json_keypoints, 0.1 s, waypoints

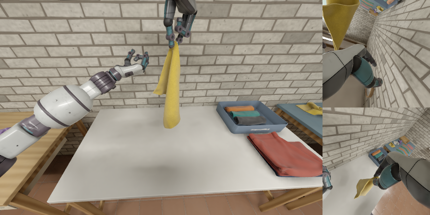R 651 -49 1432, 3 14 -99, 46 -88 -11, 0, tips 20 48 152, 25 70 154, 9 55 81. L 839 115 1351, 82 -19 53, 15 98 12, 32, tips 21 -21 153, 22 -92 155, 8 -54 93. Base. Head 0 38. Camera 174 0 1503, 79 0 -62, 0 -100 0
{"right": {"points": [647.3, -65.6, 1550.5, 646.1, -39.7, 1432.9, 655.2, -57.3, 1430.7], "thumb": [20.0, 47.8, 152.4], "index": [24.6, 69.7, 154.1], "middle": [8.6, 55.1, 81.0]}, "left": {"points": [740.0, 138.1, 1287.0, 842.7, 140.5, 1354.4, 834.9, 89.5, 1348.0], "thumb": [21.2, -20.8, 153.4], "index": [21.7, -92.1, 154.7], "middle": [8.4, -54.3, 92.9]}, "base": [0.0, 0.0, 0.000], "head": [-0.001, 0.663]}

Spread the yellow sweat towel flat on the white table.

{"right": {"points": [648.3, -66.4, 1549.9, 646.9, -39.8, 1432.5, 655.0, -57.9, 1430.0], "thumb": [22.4, 51.5, 151.5], "index": [25.1, 66.2, 153.0], "middle": [8.6, 55.1, 80.9]}, "left": {"points": [742.7, 139.3, 1271.4, 835.3, 139.9, 1351.6, 831.2, 92.4, 1341.9], "thumb": [21.3, -23.6, 153.4], "index": [21.7, -89.8, 154.7], "middle": [8.4, -54.5, 93.0]}, "base": [0.1, -0.3, 0.000]}
